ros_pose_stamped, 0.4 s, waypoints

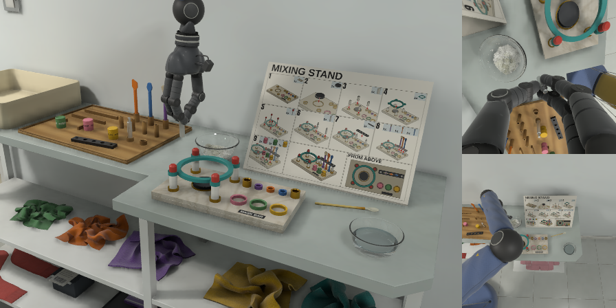R 791 -224 142, -7 0 -100, -99 -9 7, 0, tips 0 -9 176, 15 11 178, -15 7 177. Base. Camera 133 -1138 518, 62 68 -40, 75 -66 3
pose: {position: {x: 0.7912, y: -0.2239, z: 0.1418}, orientation: {x: 0.739, y: -0.673, z: -0.024, w: 0.022}}
gripper: {position: 0.0000}
thumb: {thumb_x: 0.0000, thumb_y: -0.0089, thumb_z: 0.1762}
index: {index_x: 0.0152, index_y: 0.0111, index_z: 0.1782}
middle: {middle_x: -0.0152, middle_y: 0.0068, middle_z: 0.1774}
base: {forward: 0.0000, left: 0.0000, turn_left: 0.000}

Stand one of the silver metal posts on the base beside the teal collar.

pose: {position: {x: 0.8064, y: -0.3705, z: 0.1596}, orientation: {x: 0.855, y: -0.517, z: -0.019, w: 0.029}}
thumb: {thumb_x: 0.0000, thumb_y: -0.0039, thumb_z: 0.1740}
index: {index_x: 0.0152, index_y: 0.0066, index_z: 0.1766}
middle: {middle_x: -0.0152, middle_y: 0.0037, middle_z: 0.1763}
base: {forward: 0.0000, left: -0.0001, turn_left: 0.000}
